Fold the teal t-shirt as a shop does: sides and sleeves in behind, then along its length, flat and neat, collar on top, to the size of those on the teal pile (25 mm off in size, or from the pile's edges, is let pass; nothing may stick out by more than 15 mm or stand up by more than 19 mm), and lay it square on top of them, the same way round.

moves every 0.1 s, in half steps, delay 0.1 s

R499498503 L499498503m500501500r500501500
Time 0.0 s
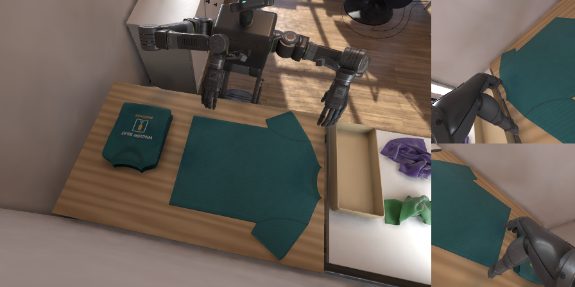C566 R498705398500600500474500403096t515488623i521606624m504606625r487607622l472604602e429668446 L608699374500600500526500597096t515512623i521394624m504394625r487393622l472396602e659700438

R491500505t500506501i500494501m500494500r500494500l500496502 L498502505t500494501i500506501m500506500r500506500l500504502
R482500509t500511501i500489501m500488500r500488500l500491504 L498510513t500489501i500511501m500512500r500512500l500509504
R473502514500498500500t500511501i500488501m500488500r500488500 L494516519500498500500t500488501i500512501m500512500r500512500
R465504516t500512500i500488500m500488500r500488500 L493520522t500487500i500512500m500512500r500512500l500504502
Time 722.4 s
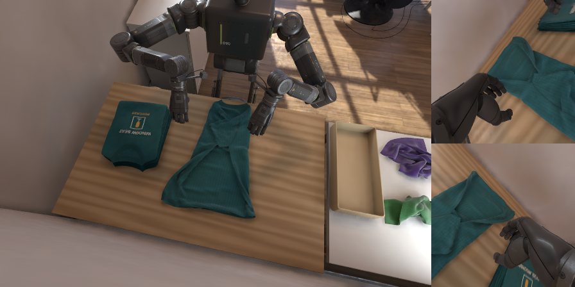C566 R465713379500599510498510401040t515519624i521574625m504574626r488575621l472577609e399677441 L541713366506599508555490583040t515481624i521426625m504426625r487425622l472423609e615705400

hold
hold
L502498504
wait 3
R496498488500504500500 L503498489500496500500
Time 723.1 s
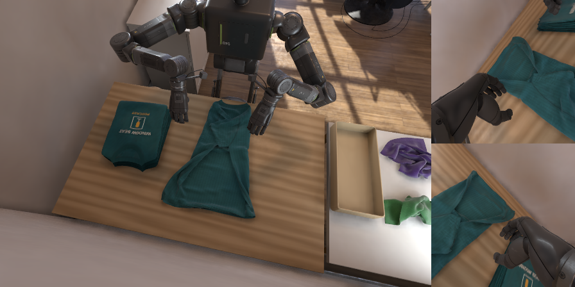C566 R464713379501599510498510401040t515519624i521574625m504574626r488575621l472577609e399677441 L541713366506599509555490583040t515481624i521426625m504426625r487425622l472423609e615705400

R493498474498508501500 L507498474498494501500
R491498462498510501500 L509498461498492501500
R488498456498512501500 L512498455498490501500
R487498450496514502500 L511498449496488502500
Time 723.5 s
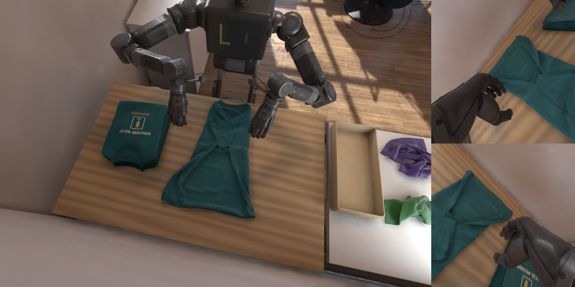C566 R463713374501600510493510401040t515519624i521574625m504574626r488575621l472577609e401677439 L542713361505600508552490585040t515481624i521426625m504426625r487425622l472423609e615704399

R486498448496516500500 L512498446496488502500
R485498447496516500500 L513498443496488502500
R483498443496516500500 L515496442496486500500
R483498443496516502500 L515498442496486500500
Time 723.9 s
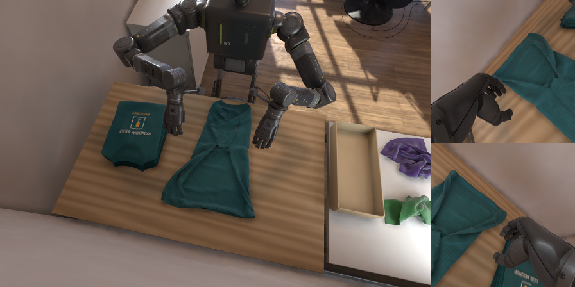C566 R460713362501600507482508402040t515519624i521574625m504574626r488575621l472577609e404677434 L544713349503600507544492590040t515481624i521426625m504426625r487425622l472423609e614703398

R484498445496516502500 L513498443496486502500
R487498450496514500500 L511498449496488502500
R487498455496514500500 L511496453496490502500
R489496463496512500500 L511496460496492500500
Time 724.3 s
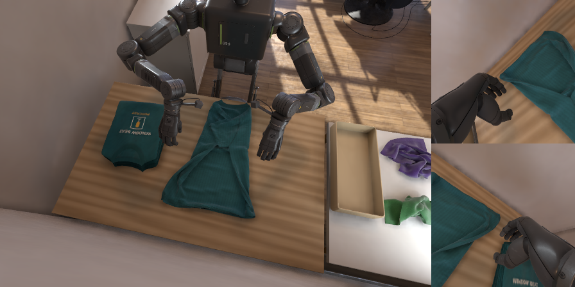C566 R457713350502600505471506405040t515519624i521574625m504574626r488575621l472577609e409676429 L547713336502600505535495594040t515481624i521426625m504426625r487425622l472423609e611702396

R491496471496510502500 L506496469496492500500
R494498485 L503498485
R498498496
hold
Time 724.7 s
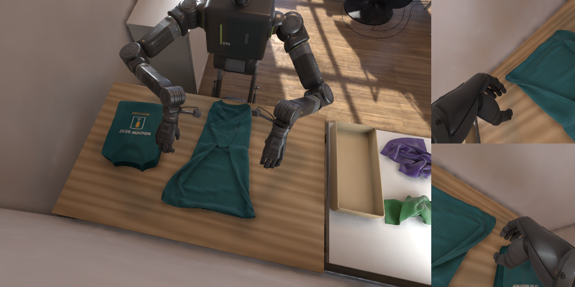C566 R455713343501600503464504407040t515519624i521574625m504574626r488575621l472577609e413676425 L549713329501600503530496595040t515481624i521426625m504426625r487425622l472423609e609701395

hold
hold
hold
B504500500
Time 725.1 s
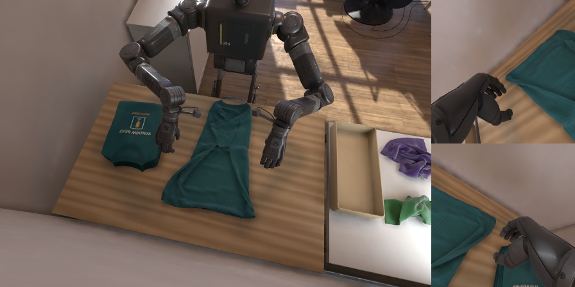C566 R455713343501600503464503407040t515519624i521574625m504574626r488575621l472577609e413676425 L549713329501600503530497595040t515481624i521426625m504426625r487425622l472423609e609701395

B514501500
B528503500
B538504501
B539504501
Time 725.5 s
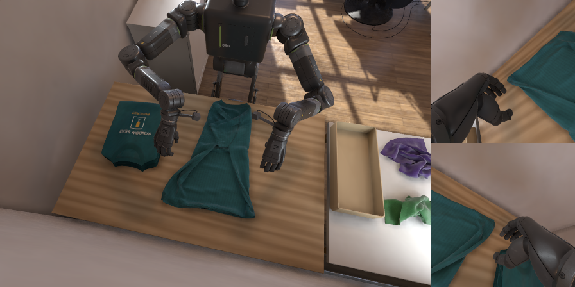C566 R454712336501600502464503407040t515519624i521574625m504574626r488575621l472577609e412676419 L548712323501600502530497595040t515481624i521426625m504426625r487425622l472423609e609701389

B534503501
B521502500
hold
hold
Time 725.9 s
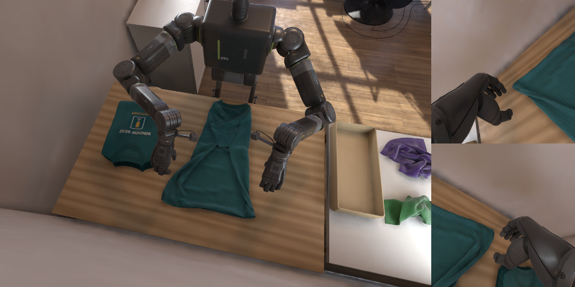C566 R453713321501600504464504407040t515519624i521574625m504574626r488575621l472577609e410676405 L547713308501600504530496595040t515481624i521426625m504426625r487425622l472423609e608701375

hold
hold
hold
hold
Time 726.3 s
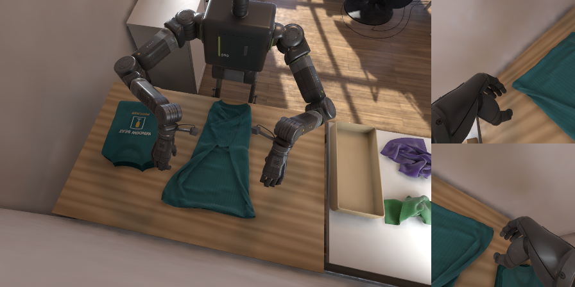C566 R453712324501600503464503407040t515519624i521574625m504574626r488575621l472577609e411676406 L547712311501600503530497595040t515481624i521426625m504426625r487425622l472423609e608701375

hold
hold
hold
hold
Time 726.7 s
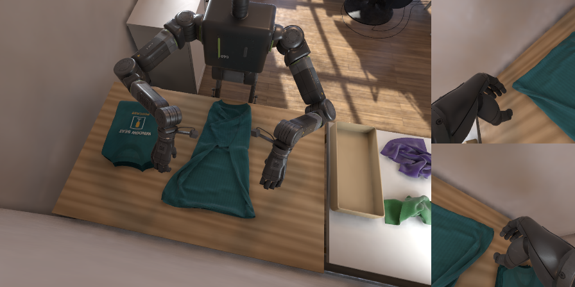C566 R453713323501600503464503407040t515519624i521574625m504574626r488575621l472577609e411676405 L547712310501600503530497595040t515481624i521426625m504426625r487425622l472423609e608701375

R500502500 L500502500
R500514500e499508498 L499514498e492520498
R500530500e495520496 L498528501e489544497
R499544503e494536494 L499544503e488560495
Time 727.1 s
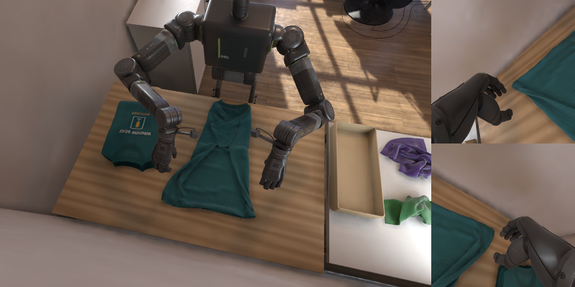C566 R453715323501600503464503407040t515519624i521574625m504574626r488575621l472577609e411677405 L547715309501600503530497595040t515481624i521426625m504426625r487425622l472423609e607703375

R499552503502500499500e494544494 L501552502e491564496
R501552502e494546494 L501554502502500499500e494564497
R500542500e494542492 L499542503e494554492
R499542503e492542493 L499540503e494554492
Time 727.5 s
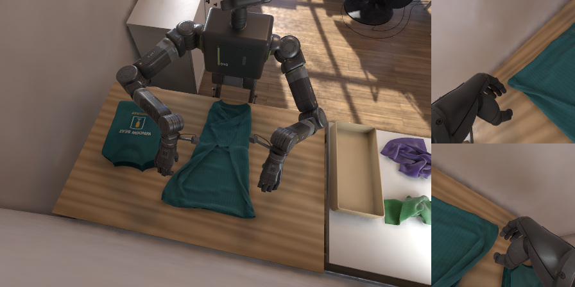C566 R453728322501600504464504407040t515519624i521574625m504574626r488575621l472577609e409688404 L547728309501600504530496595040t515481624i521426625m504426625r487425622l472423609e605719374

R499540503e492542493 L501540502e494554492
R499538503e494542492 L501538502e495554491
R501534502e493540490 L499532503e494552489
R501522502498500501500e493536490 L499522503498500501500e493548486
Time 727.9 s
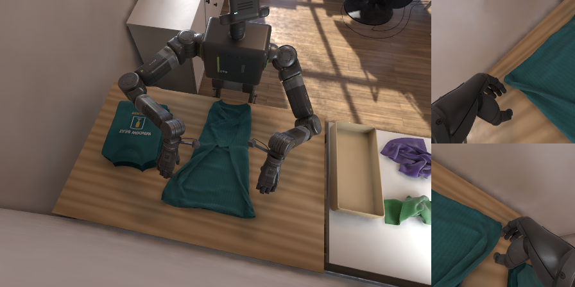C566 R453737323501600504464504407040t515519624i521574625m504574626r488575621l472577609e407697402 L547737309501600504530496595040t515481624i521426625m504426625r487425622l472423609e604731372

R500506504e494522494 Le492532489
R500496504e498506496
L502492504
L500498504
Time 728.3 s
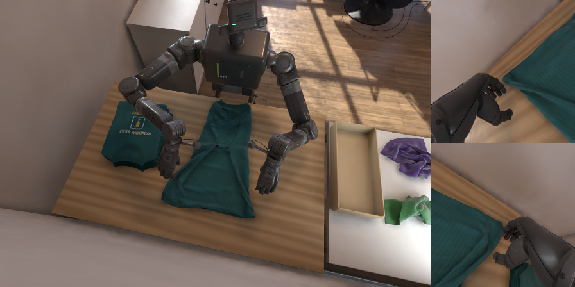C566 R453737323501600503464503407040t515519624i521574625m504574626r488575621l472577609e406699401 L547737309501600503530497595040t515481624i521426625m504426625r487425622l472423609e603735370

hold
Rt500502500i500499500m500498500r500499500 Li500501500m500501500r500501500l500502500
R497502495500504500500t500504500r500498500l500498500 L500500496500498500500t500498500r500502500
R493504488500508500500t500501500r499500500l501500500 L499498489498496501500t500500501r500501500
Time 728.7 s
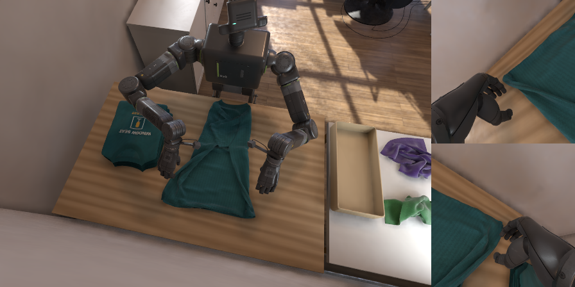C566 R453738322501600503463504407038t515521624i521573625m504573626r488574621l472576609e407699401 L547737309501600503529496596039t515481624i521427625m504426625r488426622l472425609e603735370

R490506481498514501500i500499500r500499500l500499500 L495496482497492499500t500497500i500501500r500501500
R487508475498516501500t499500500r500499500l500499500 L495496478499490498500t500490498i500505499m500503499
R487510471498518501500 L496496475500488500500t500498500i500501500m499500500
R483510468498522501500 L495494473498488501500t500502500m500501500
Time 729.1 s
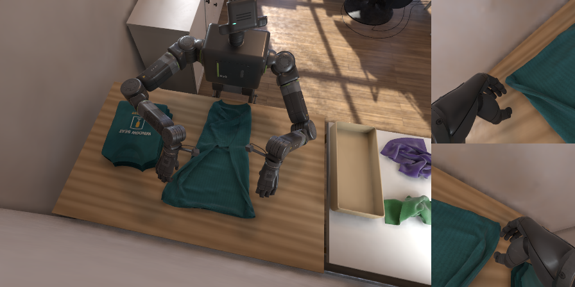C566 R450740317501600503453503412036t515521624i521573625m504572626r488573621l472575609e410700398 L546737304501600503522497597030t515474623i521430625m504428625r488427622l472425609e600733368

R484510465498524501500 L493494470498488501500
R483510464498524501500 L495494469498488501500
R483512464498524501500t501500500 L495494469496486500500
R481510465498522501500 L496496471497486499500
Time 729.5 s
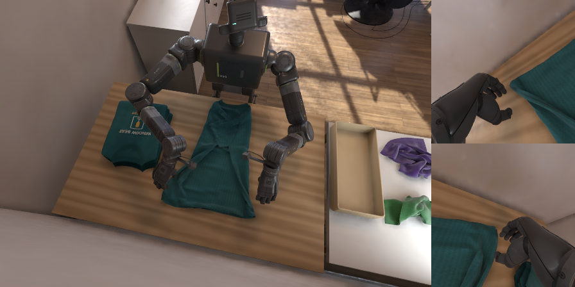C566 R447742309501600502439502421036t514521624i521573625m504572626r488573621l472575609e414700394 L545736298500600502514498599036t515479624i521428625m504428625r488427622l472425609e596731366

R483510468498520501500 L495494473498488501500
R487508471496520502500 L494494476498490501500
R489506474496516502500 L496496480497490499500
R490504481498514501500 L495496482497492499500
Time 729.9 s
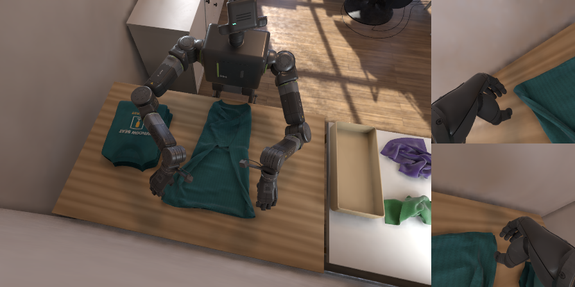C566 R443745302500600500428501431036t515522624i521572625m504572626r488573621l472575609e421700390 L544736292500600501506499600036t515479624i521428625m504428625r488427622l472425609e592729364

R493502488 L497496490
R496500497500504500500
hold
L501498502
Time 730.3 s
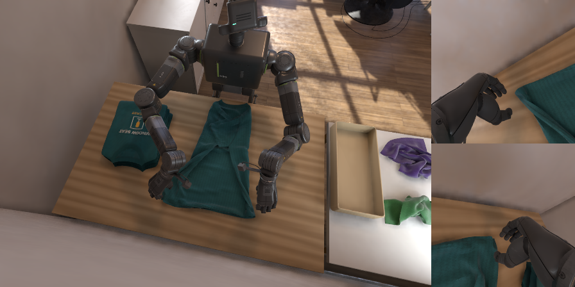C566 R442745300500600500424501435036t515522624i521573625m504572626r488573621l472575609e425701387 L543735290500600500503500600036t515479624i521428625m504428625r488427622l472425609e590728363

R501498502 L501498502500498500500
hold
R500500500m500499500r500498500l500498500 L499498503500500500500
R494504497500498500500t500505499i500498499m500498499 L502496504500502500500
R491512491500496500500t500502500i500498500m500498500 L506496503
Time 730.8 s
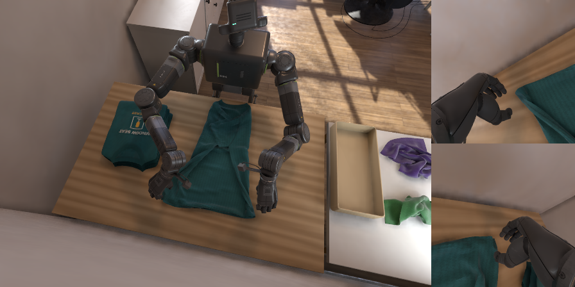C566 R442746299500600500424500435036t515522624i521573625m504572626r488573621l472574609e425701387 L543735290500600500502500600036t515479624i521428625m504428625r488427622l472425609e590728363

R489516488500494500500t500505499i500498500m500498499 L510494506500502500500
R488520486500494500500t500510498i500495499m500497499 L511494508500504500500
R488522486500492500500t500498500i500500501m499500500 L513494507500504500500
R488526486499492498500t500496501i500501501 L513494507500504500500
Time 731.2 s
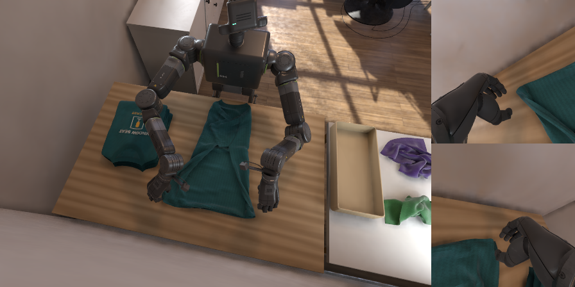C566 R440749297500600501427501432027t515527623i521569625m504569625r488571621l472573609e426702387 L545735290501600500504500600036t515479624i521428625m504428625r488427622l472425609e592728363

R490528489499492498500 L514494509500504500500
R494530492500494500500 L514494509500504500500
R494530494500496500500 L514494509500504500500
R496530497 L513494507500504500500
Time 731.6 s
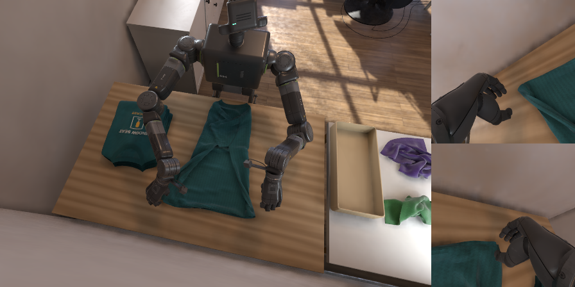C566 R438756294501600501431502428031t515524624i521570626m503570625r488571621l472573609e427705387 L548734291501600500507500600036t515479624i521428625m504428625r488427622l472425609e595728364

R497528499 L513494507500504500500
R498524501 L510494506500504500500
R498522501500498500500 L508494507
R499518503 L506494506500502500500
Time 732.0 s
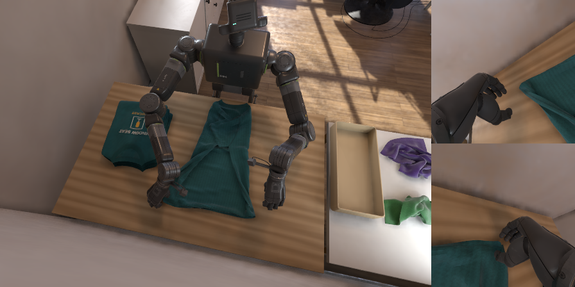C566 R437762293501600501431502428032t515524624i521570626m503570625r488571621l472573609e428708386 L551733293500600500510500599036t515479624i521428625m504428625r488427622l472425609e597729365

R501508502
L501498502
hold
R499502503t500499500
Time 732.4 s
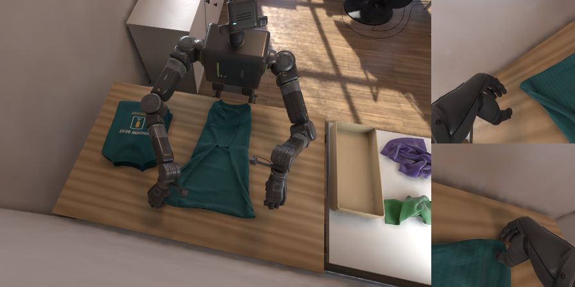C566 R437764293501600501432502427032t515524624i521570626m503570625r488571621l472573609e429709386 L552733293500600500511500599036t515479624i521428625m504428625r488427622l472425609e598729365

hold
hold
L498496501
hold
L498496501
Rt500499501
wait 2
Rt500501500i500497499m501499500r500499500l500499500
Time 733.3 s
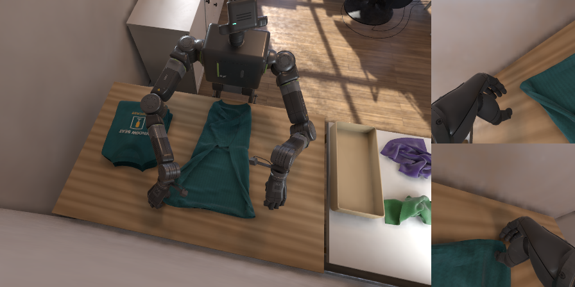C566 R437764293501600501432502427032t515524625i521570626m504570625r488571621l472573609e429709386 L551733293500600500511500599036t515479624i521428625m504428625r488427622l472425609e598728365

R500504504t500506500i500494500m501495500r500495500l500495500
R501504506
R501504506i500495500m500495500r500495500l500495500
Rt500506500i500494500m500495500r500495500l500494500
R500506504t500506499i500494499m500495500r500495500l500494500
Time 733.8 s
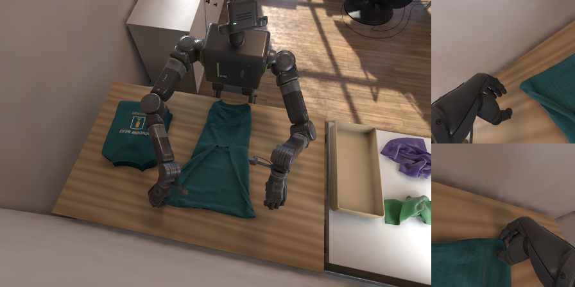C566 R438764293501600501432502427023t515527625i521564626m504565625r488566621l472568609e428709386 L551733293500600500511500599036t515479624i521428625m504428625r488427622l472425609e598728365

Rt500507499i500494500m500495500r500495500l500494500
R498506505t501507499i500495500m500495500r500495500l500494500
Ri500496500m500495500r500495500l500494500
R498504505t501505500i500494500m500495500r500495500l501494500
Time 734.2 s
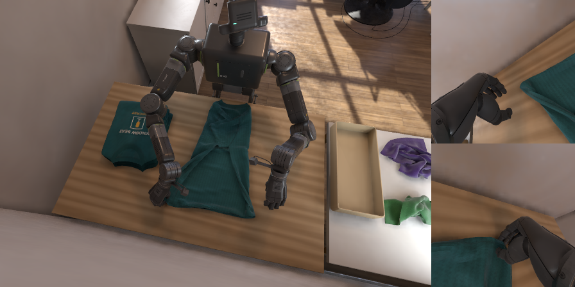C566 R438764293502600501432502427012t514532624i521557626m504559625r488560622l472560610e428709387 L552733293500600500511500599036t515479624i521428625m504428625r488427622l472425609e598728365

Rt501505500i500495500m500495500r500495500l501494500
R498504505t500505500i500494500m500495500r500495500l500494500
Rt500502500i500494499m500495500r500495500l500494500
R498506505i500494498m500495499r500495500
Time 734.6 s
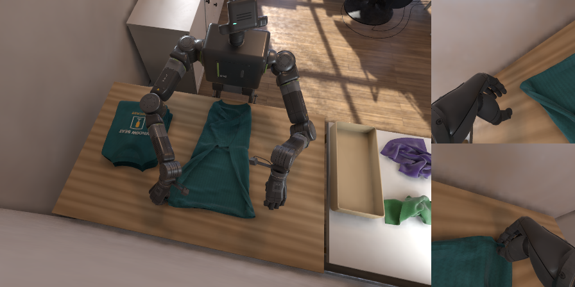C566 R439764294502600501432502427002t514535625i522552626m504553626r488553622l472552610e428709387 L551733293500600500511500599036t515479624i521428625m504428625r488427622l472425609e598728365

Rt501503499i499497499m500496499r500495500
Rt502516495i499492497m500497498
Rt504529488i498485493m500494496
Rt505538481i497479490m501491494
